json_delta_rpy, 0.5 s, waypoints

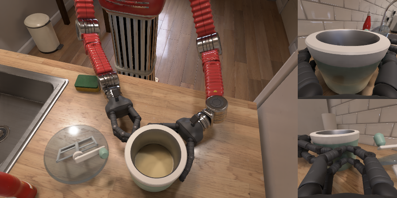R 689 196 78, 79 62 -3, 62 -79 0, 0, tips 18 -8 145, 18 5 146, -18 6 146, -18 -6 146. L 716 298 76, 78 -62 -11, -62 -78 0, 126, tips 18 87 138, 18 -88 138, -18 -88 138, -18 88 138. Camera 926 296 632, -57 -12 -81, -24 97 3

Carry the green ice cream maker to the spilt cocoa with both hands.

{"right": {"position": {"x": 0.0, "y": 0.4, "z": -0.2}, "rotation": {"roll": -0.1, "pitch": 0.0, "yaw": 0.0}, "thumb": {"thumb_x": -0.1, "thumb_y": 2.0, "thumb_z": -0.2}, "index": {"index_x": 0.0, "index_y": -4.2, "index_z": -1.7}, "middle": {"middle_x": 0.0, "middle_y": -4.1, "middle_z": -1.8}, "ring": {"ring_x": 0.0, "ring_y": 4.1, "ring_z": -1.8}}, "left": {"position": {"x": -0.2, "y": 0.2, "z": 0.0}, "thumb": {"thumb_x": 0.0, "thumb_y": -24.2, "thumb_z": 9.5}, "index": {"index_x": 0.0, "index_y": 36.4, "index_z": 12.8}, "middle": {"middle_x": 0.0, "middle_y": 36.5, "middle_z": 12.7}, "ring": {"ring_x": 0.0, "ring_y": -36.6, "ring_z": 12.8}}}
